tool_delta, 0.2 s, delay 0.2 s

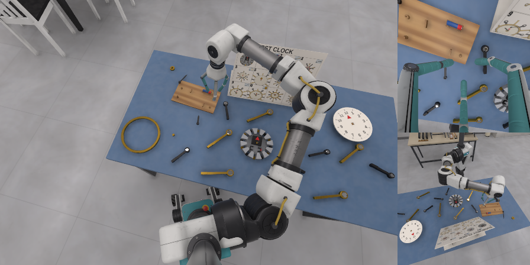R 73 782 513, 0 100 0, 86 -1 -51, 53, tips 0 -31 200, 29 17 200, -29 17 200. Base. Camera 1755, 0 93 36, 100 0 0

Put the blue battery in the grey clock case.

R534465541500500409478t500512498i486492497m514492497 B500500500
